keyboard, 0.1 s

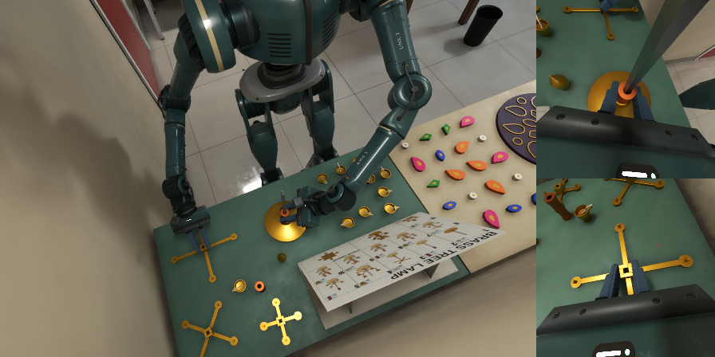R -291 890 215, 26 68 -69, -94 0 -35, 22. L -29 848 297, -73 68 3, 5 0 100, 25. Base. Camera 913, -8 89 45, 100 9 0

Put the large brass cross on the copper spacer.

R> x22 L> f1 x25
